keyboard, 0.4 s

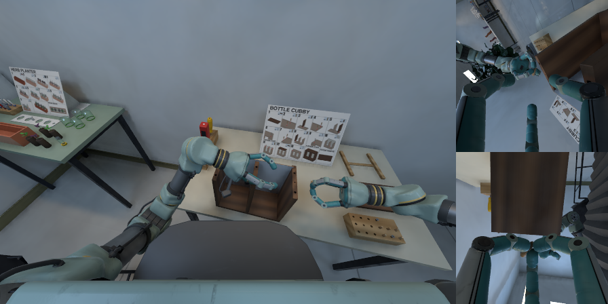R 283 477 253, -90 29 32, -42 -43 -80, 6, tips 0 -12 132, 9 5 132, -9 6 132. L 129 418 255, 91 37 -16, -36 93 7, 60, tips 0 38 147, 33 -19 147, -33 -19 147. Base. Head 0 49. Camera 729, 0 75 66, 100 0 0

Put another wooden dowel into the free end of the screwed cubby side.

R> a5 r5 s1 k5 e3 j3 x6 L> a1
